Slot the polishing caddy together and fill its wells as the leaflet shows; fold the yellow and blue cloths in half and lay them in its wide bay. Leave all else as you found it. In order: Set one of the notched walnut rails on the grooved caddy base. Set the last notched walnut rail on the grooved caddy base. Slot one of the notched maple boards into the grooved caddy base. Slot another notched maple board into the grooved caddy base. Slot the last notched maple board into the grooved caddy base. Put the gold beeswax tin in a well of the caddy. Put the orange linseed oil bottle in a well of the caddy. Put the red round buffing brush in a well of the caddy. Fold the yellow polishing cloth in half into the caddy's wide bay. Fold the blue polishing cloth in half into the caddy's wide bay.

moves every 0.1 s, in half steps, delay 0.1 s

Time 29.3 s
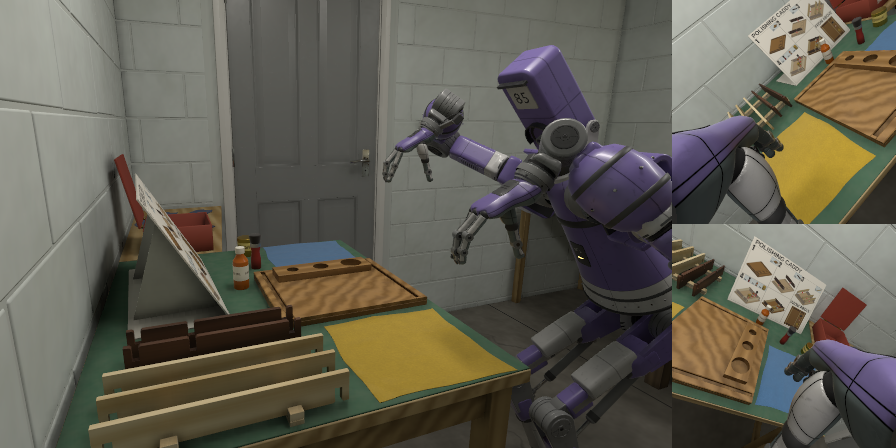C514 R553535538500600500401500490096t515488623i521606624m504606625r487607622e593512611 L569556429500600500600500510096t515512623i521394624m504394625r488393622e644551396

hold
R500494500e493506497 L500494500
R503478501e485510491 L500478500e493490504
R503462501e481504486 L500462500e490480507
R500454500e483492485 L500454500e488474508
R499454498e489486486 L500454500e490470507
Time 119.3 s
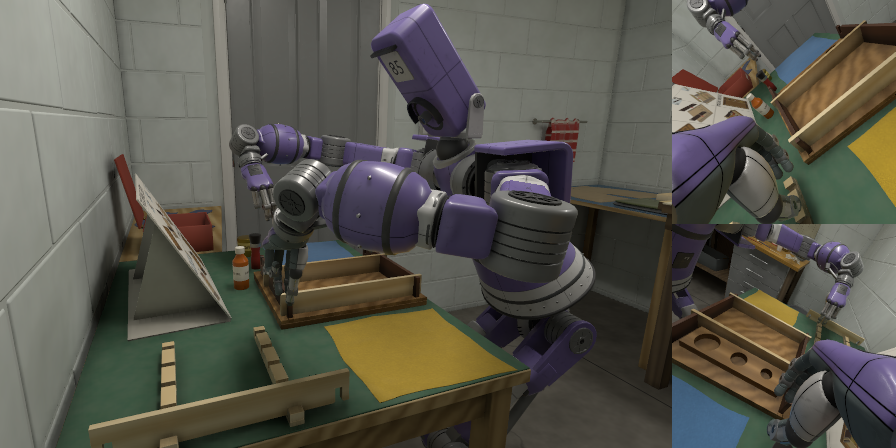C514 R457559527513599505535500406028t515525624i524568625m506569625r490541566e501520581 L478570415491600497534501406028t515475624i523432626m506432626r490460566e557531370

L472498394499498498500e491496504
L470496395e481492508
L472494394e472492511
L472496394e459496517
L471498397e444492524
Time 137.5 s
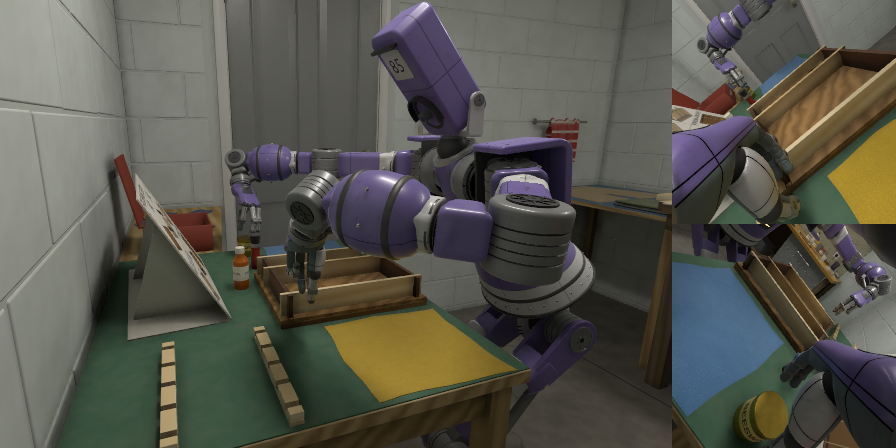C514 R434579560484598488558500419076t515501625i524592626m506593625r490541566e495530573 L488576426498600503526503404028t515475624i523432626m506432625r490460566e559532369

L490524399496496498500
L490524404496496498500
L490522411496498498500
L493516433496498498500
L494512454
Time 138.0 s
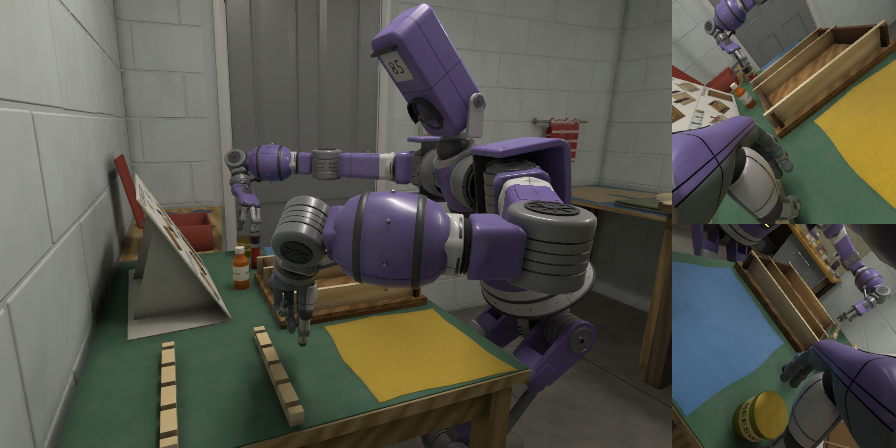C514 R434578560483598488558500419076t515501625i524592626m506593625r490541566e495530573 L486582401500600501528501404028t515475624i523432626m506432625r490460566e561534368

L498506478
hold
L500500500
hold
R500502500t500502500i500499500m500497500
R499516498t500504500i500497500m500495500
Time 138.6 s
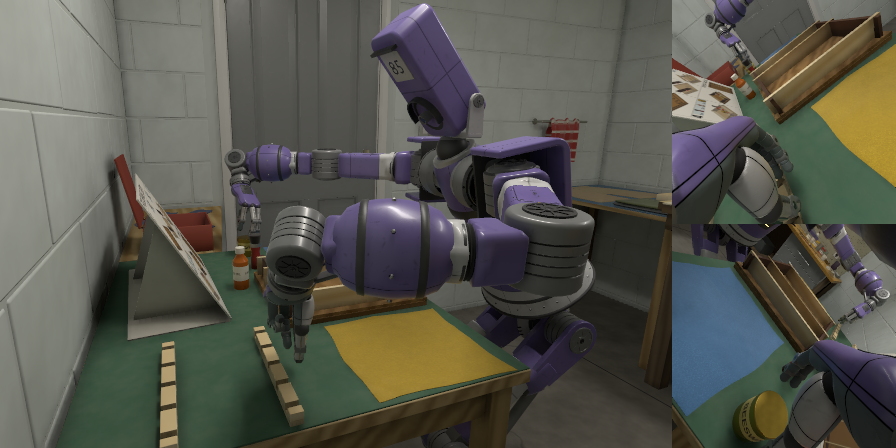C514 R434578560483598488558500419076t515501625i524592626m506593625r490541566e495530573 L485583397500600500529500404028t515475624i523432626m506432625r490460566e561534368

R499532498t500504500m500495500
R499538498500498500500t500504500i500497500m500495500
R500534500t500504500i500497500m500495500
R500520500t500504500i500497500m500495500
R500508500t500504500i500497500m500495500
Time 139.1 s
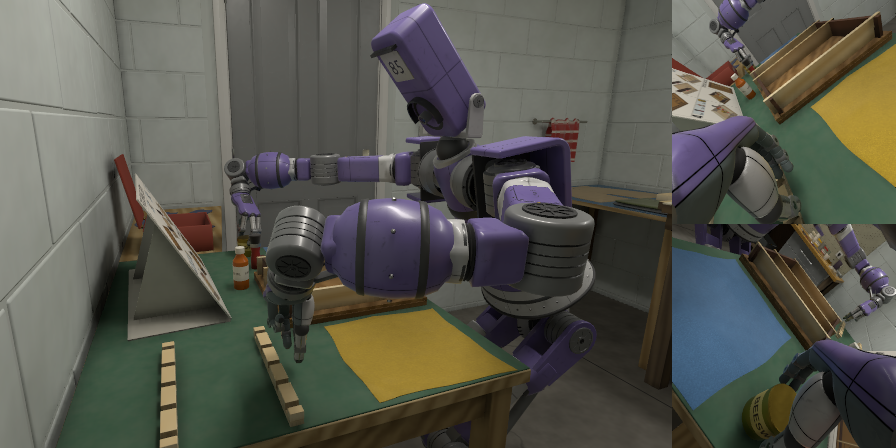C514 R434586560484598488559500419063t515507625i524587626m506584625r490541566e495534571 L485583397500600500529500404028t515475624i523432626m506432625r490460566e561534368

Rt500504500i500497500m500495500
Rt500504500i500496500m500495500
Rt500504500i500496500m500495500
Rt500504500i500496500m501500500
Rt500499500i500496500m500501500
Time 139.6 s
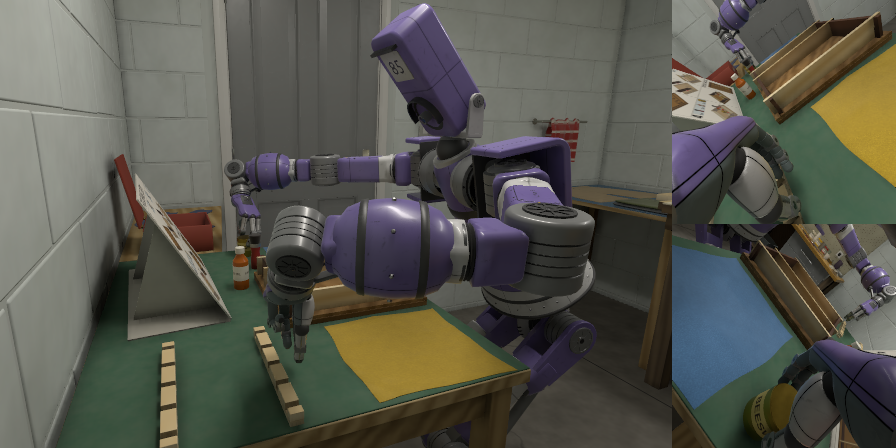C514 R434586560484598488559500419053t515512625i523582626m506578625r490541566e495534571 L485583397500600500529500404028t515475624i523432626m506432625r490460566e561534368

Ri500495500
Ri500495500
Ri500495500
Rt500506499i500498499m500497499
Rt501515499i500495499m500493499r500500498
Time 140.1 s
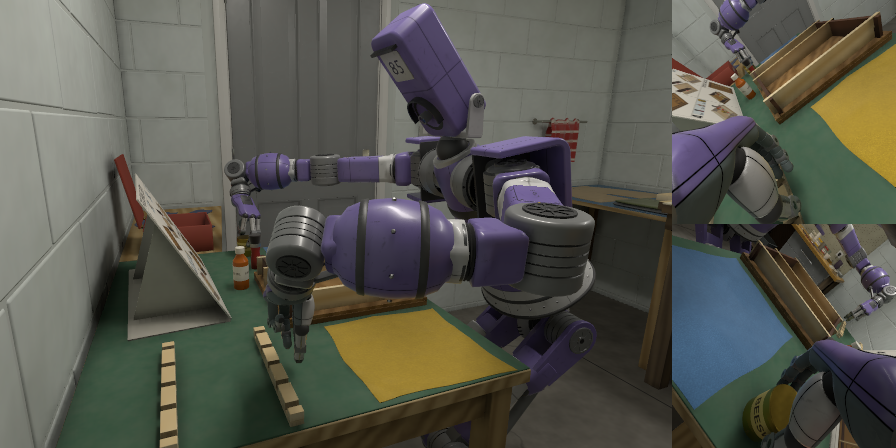C514 R434586560484598488559500419053t515510624i524577626m506579625r490541566e495534571 L485583397500600500529500404028t515475624i523432626m506432625r490460566e561534368

R500496500t502524496i499491498m500489497r500500497
R500478500t502523496i499488498
R503458498498498501500t501523496i499486498m500488497r500500497
R524454485498488501500t501523496r500500497
R548454474500476500500
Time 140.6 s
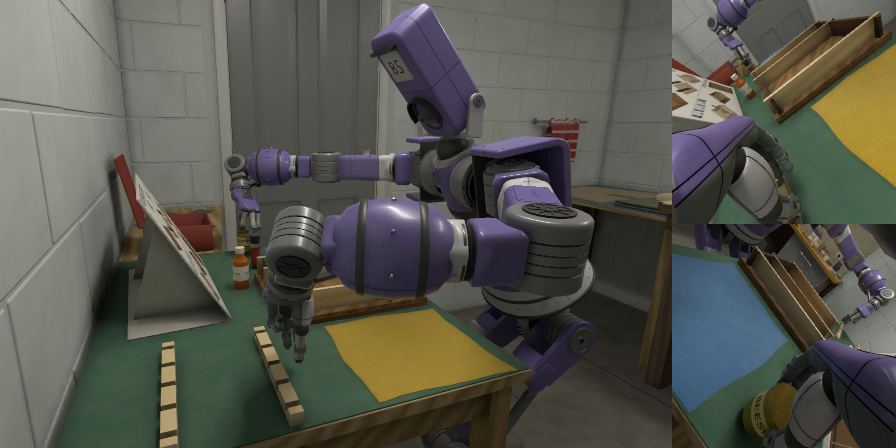C514 R436580558483598487562500421048t515514624i524577625m506577625r490541561e497531575 L485583397500600500529500404028t515475624i523432626m506432625r490460566e561534368

R565462468501468502500r500500497
R572468460501462502500e533484550
R577472457500460500500e528484539
R577472457501460497500r500501498
R575474458501460497500
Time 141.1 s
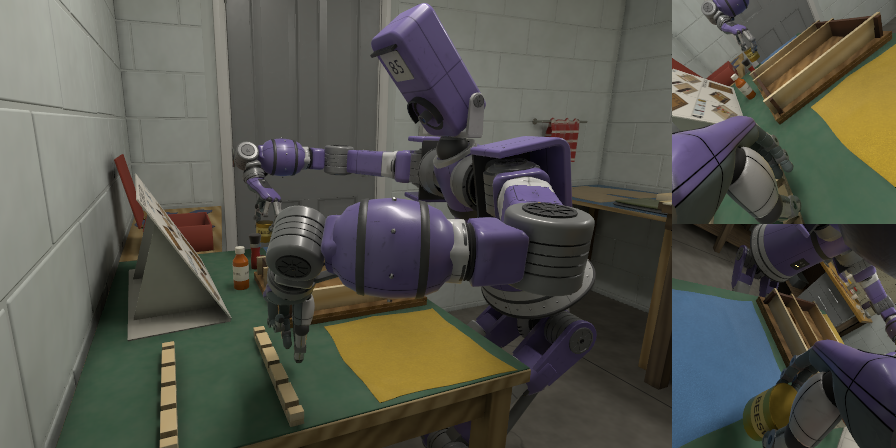C514 R453572549487598484582502443047t515514624i525577625m506577625r490541558e505527587 L485583397500600500529500404028t515475624i523432626m506432625r490460566e561534368

R576476456500460500500
R576478456500460500500r500501499
R574480457499460498500
R574484457499460498500e501490502
R574486457501460497500 Le502490499
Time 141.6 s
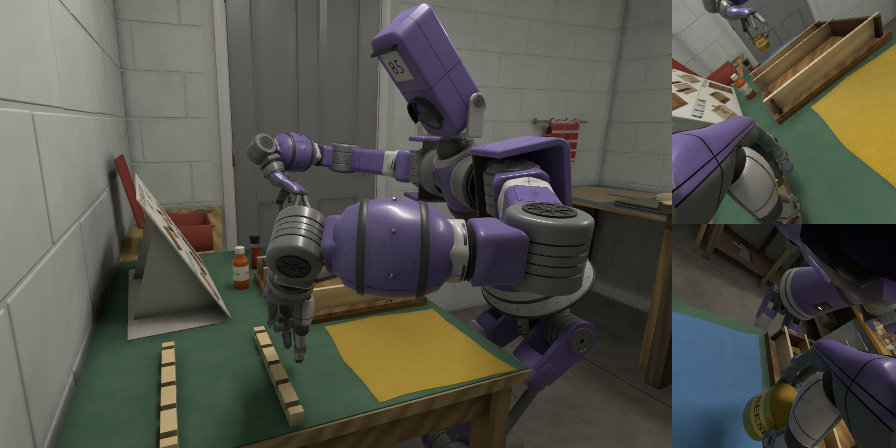C514 R475566537493598481598503480047t515514624i525577625m506577625r490542556e509525592 L485583397500600500529500404028t515475624i523432626m506432625r490460566e561535368

R572488456501460497500
R573492455499460498500
R573496455501460497500
R570496457501462497500
R571498454499460498500
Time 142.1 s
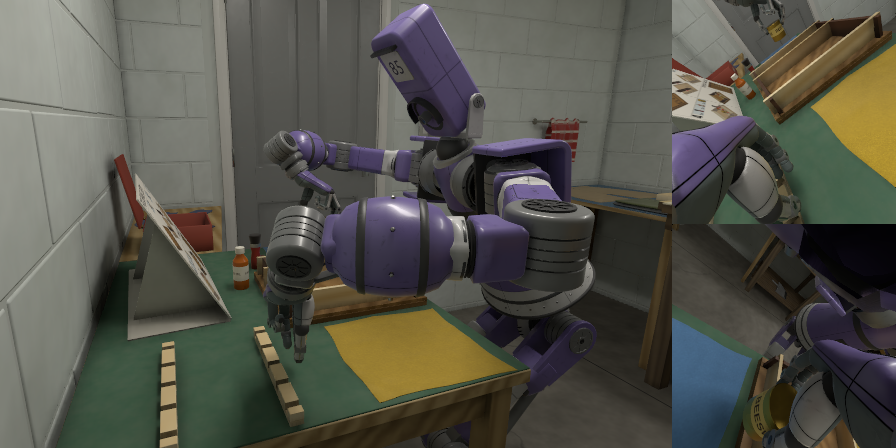C514 R495564525501598481599502516047t515514624i525577625m506577625r490542556e506524588 L485583397500600500529500404028t515475624i523432626m506432625r490460566e561533368

R571498454499462498500
R568500458501462497500e472490461
R567504459501464497500 Le500500500
R545516471499474498500
R522530486499488498500
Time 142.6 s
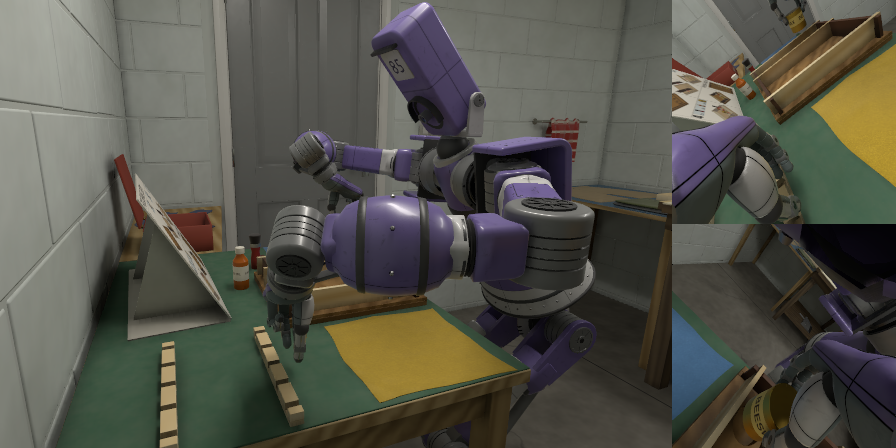C514 R511565515508598483589501545047t515514624i525577625m506577625r490542556e500523580 L485583397500600500529500404028t515475624i523432626m506432625r490460566e561533368

R507524496
hold
R500502500500500500500
hold
hold
R497510499
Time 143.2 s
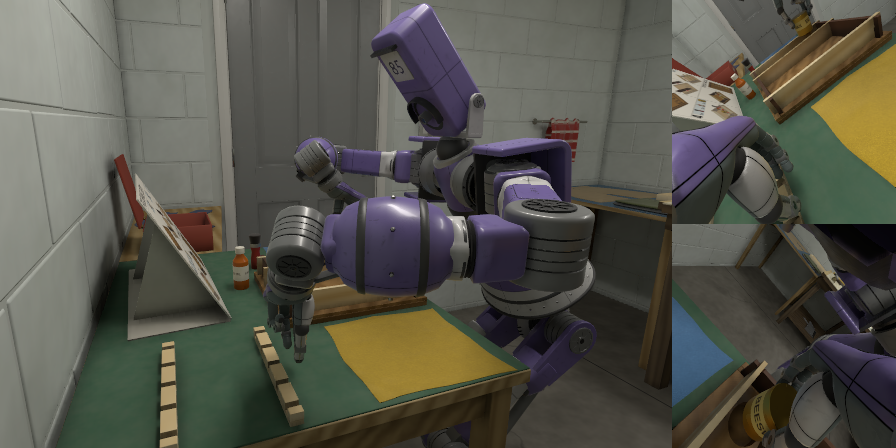C514 R513569514509598483588501548047t515514624i525577625m506577625r490542556e499526578 L485583397500600500529500404028t515475624i523432626m506432625r490460566e561533368

R498526497503500501500
R498534497e497508495
R499532498
R500520500
hold
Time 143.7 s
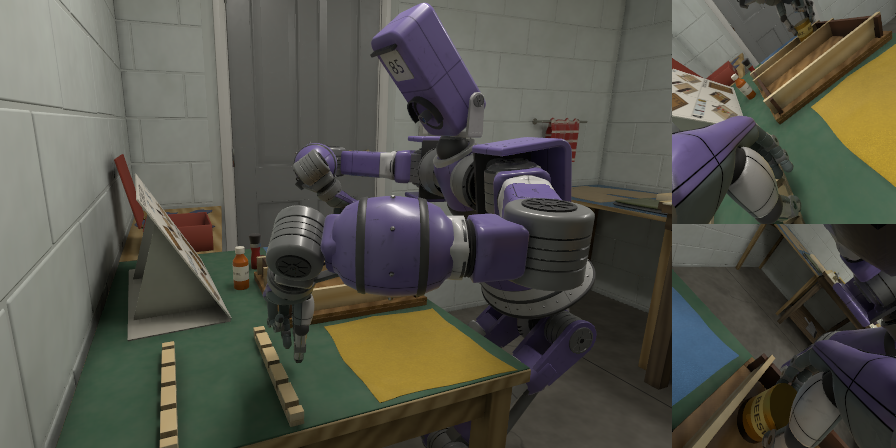C514 R512575514509598484588500548047t515514624i525577625m506577625r490542556e498529578 L485583397500600500529500404028t515475624i523432626m506432625r490460566e561533368

hold
hold
R500500500
hold
R501504502
R500506500
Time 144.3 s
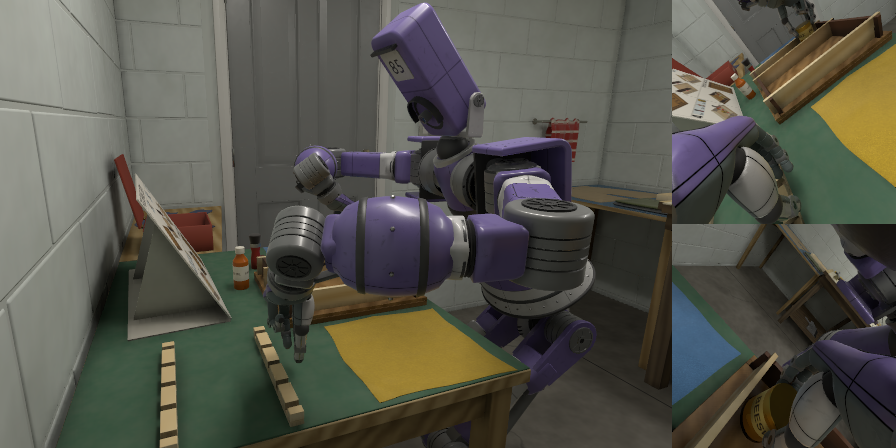C514 R512576514509598484588500548047t515514624i525577625m506577625r490542556e498529578 L485583397500600500529500404028t515475624i523432626m506432625r490460566e561533368

R500510500
R500510500
R500510500
R502510499
R502510499
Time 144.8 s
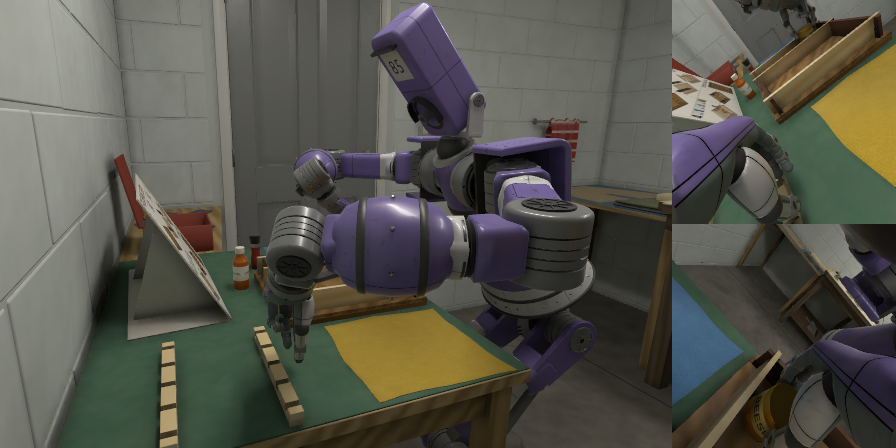C514 R512579514509598484588500548047t515514624i525577625m506577625r490542556e498530578 L485583397500600500529500404028t515475624i523432626m506432625r490460566e561533368

R500510500
R500510500
R500510500
R500510500
R500510500
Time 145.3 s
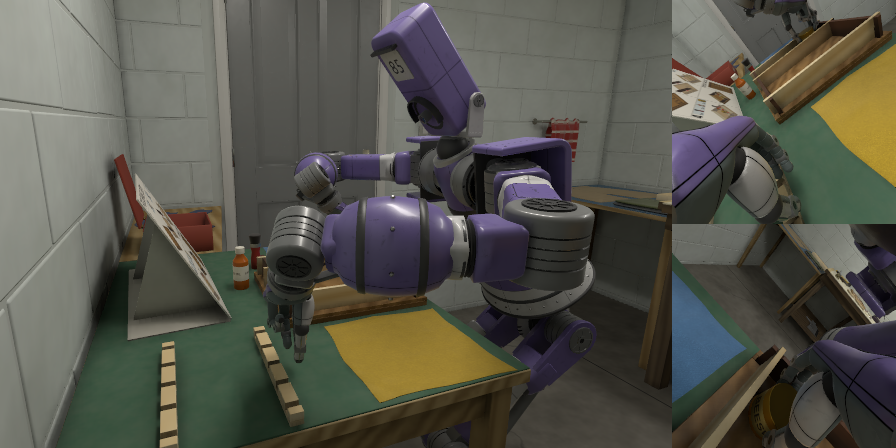C514 R513582514509598484588500548047t515514624i524577625m506577625r490542556e498532578 L485583397500600500529500404028t515475624i523432626m506432625r490460566e561533368

R500500500t503524496i497487498r500501499
hold
R500500500
hold
hold
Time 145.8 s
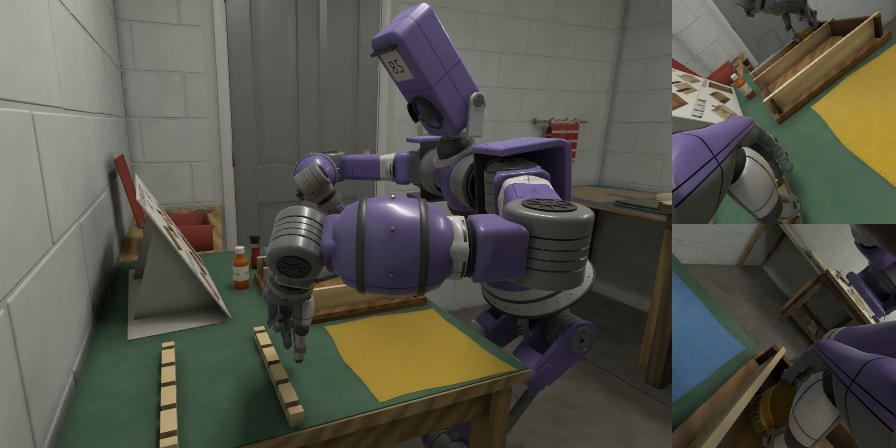C514 R513582514509598484588500548048t516514624i523577626m506576625r490543555e498532578 L485583397500600500529500404028t515475624i523432626m506432625r490460566e561533368

hold
R500502500502500499500t501520497i499488498m500491498
Rt500509499i500495499m500496499
Rt500499500i500501500m500501500
Rt500499500
R500500500t500499500i499502500m500502500
R500496500t500498500i500502500m500502500
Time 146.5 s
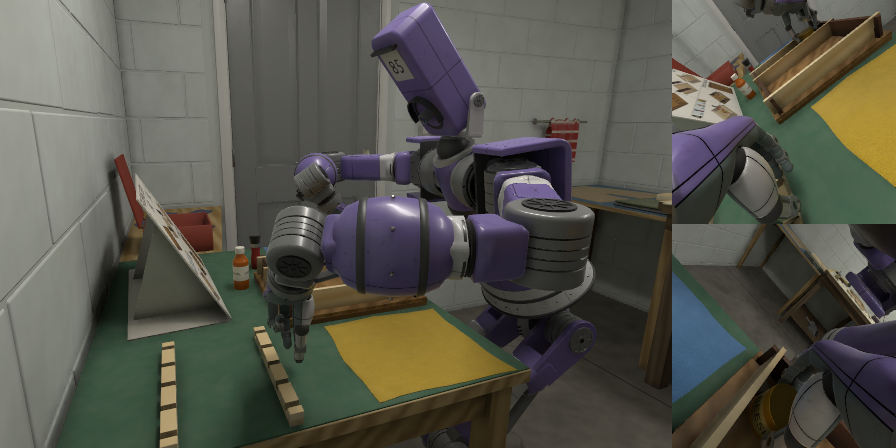C514 R513582514509598485588500548052t516511624i523579626m506578625r490543555e498532577 L485583397500600500529500404028t515475624i523432626m506432625r490460566e561533368

R500480500t500496500i500505500m500505500r500500501
R496464498500502500500t500494500i500508500m500507500r500498505
R481456493500512500500t500496500r500499505
R465456487502524499500m500504500r500499505
R455464482503532498500t499500500r500499505
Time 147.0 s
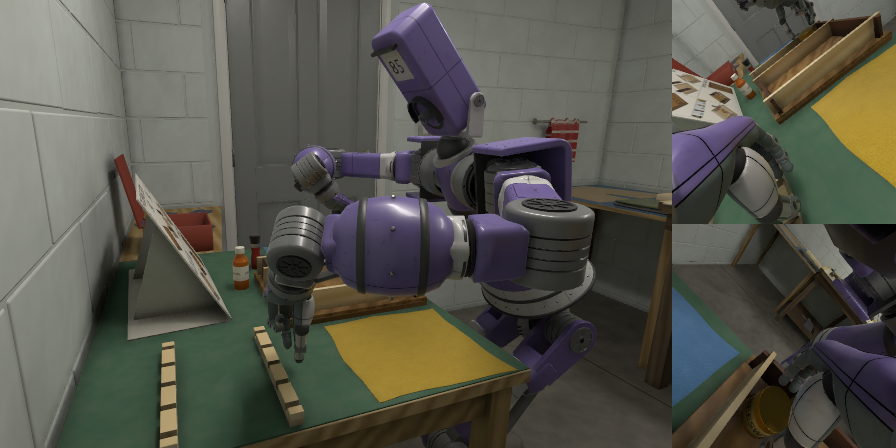C514 R509573513508598484592499540065t516506624i523587626m506586625r490542560e498528577 L485583397500600500529500404028t515475624i523432626m506432625r490460566e561533368

R451476479503536498500i501500500r500499505e497486495
R448482479503538498500r500499504e497488495
R449482480503536498500e496490493
R449482480503536498500e494488487
R448482479502536499500
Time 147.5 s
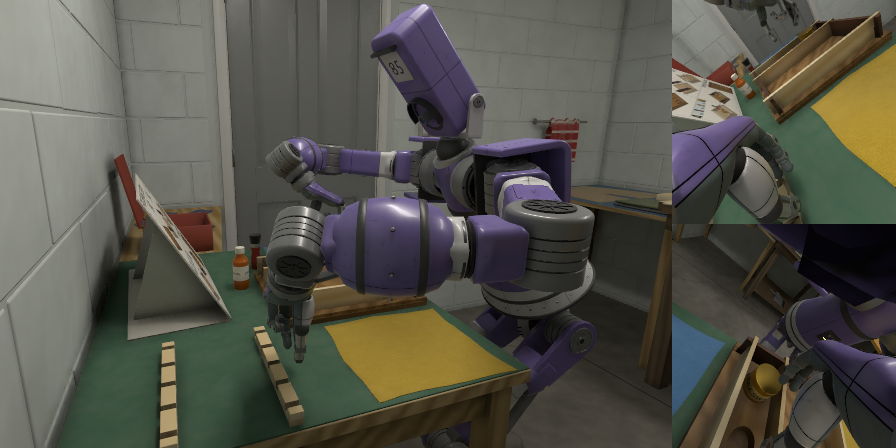C514 R497568508506599485599496511065t515506624i524587626m506587625r490541566e497526575 L485583397500600500529500404028t515475624i523432626m506432625r490460566e561533368

R448482479502536499500
R446484480503538498500
R448480479504538500500
R449480480503536501500
R448480479503536501500e495482484
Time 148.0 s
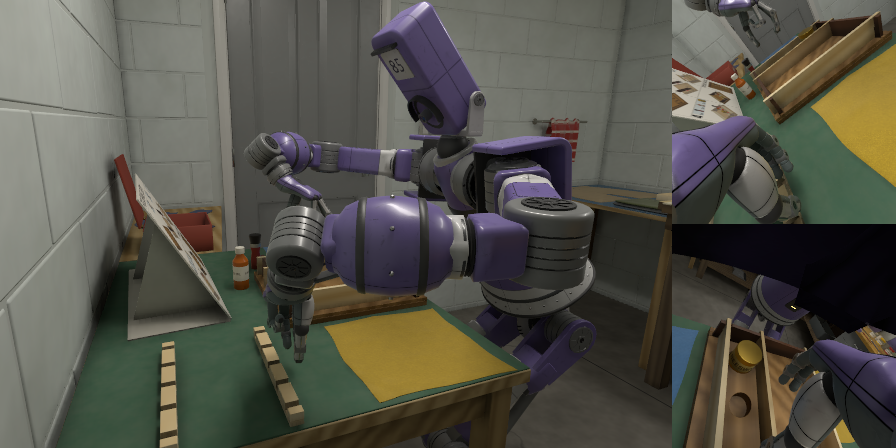C514 R481562502502599487596495473065t515506624i524587626m506587625r490541566e495523571 L485583397500600500529500404028t515475624i523432626m506432625r490460566e561532368

R448482479502536499500 Le500504500
R448482479503538498500
R448484479503538498500e494488483
R448478479503538501500
R449482480502536499500
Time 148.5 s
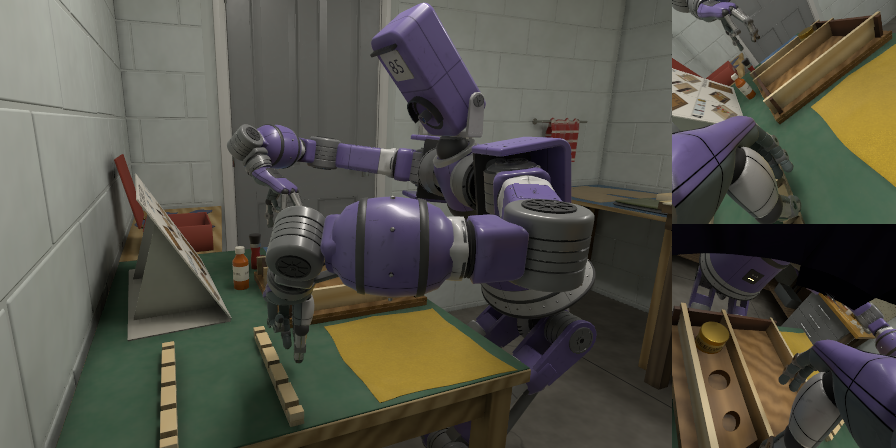C514 R469558497500599490583494445065t515506624i524587626m506587625r490541566e493521567 L485583397500600500529500404028t515475624i523432626m506432625r490460566e561533368

R449482480502536499500
R449484480503536498500
R451482479504534500500
R455484482503532501500
R465488487502524499500e498486482
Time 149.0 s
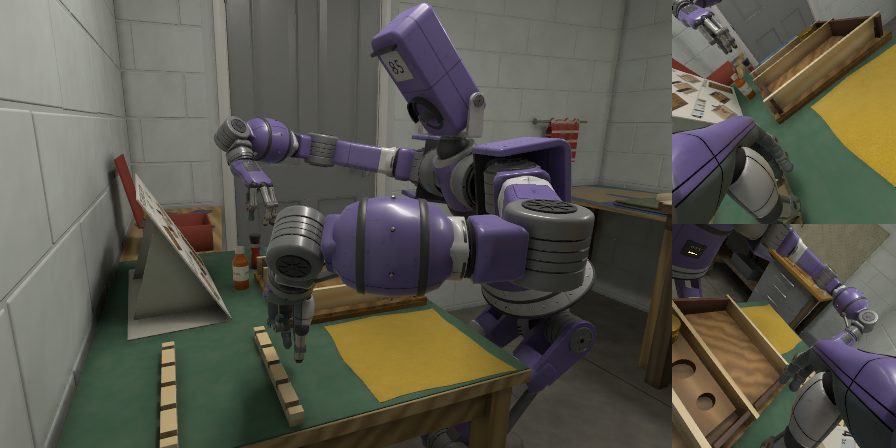C514 R454553491499600493559495419065t515506624i524587626m506587625r490541566e491517559 L485583397500600500529500404028t515475624i523432626m506432625r490460566e561533368

R477492491500516500500
R490496495501508502500
hold
hold
hold
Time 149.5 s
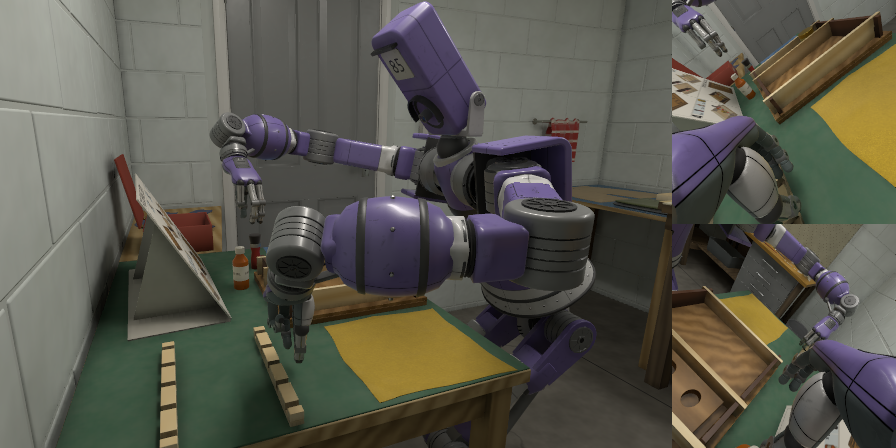C514 R451552490498600494552496415065t515506624i524587626m506587625r490541566e491516558 L485583397500600500529500404028t515475624i523432626m506432625r490460566e561533368

B496498501
B486491503
B473483505
B462475507
B455471509
B456471509
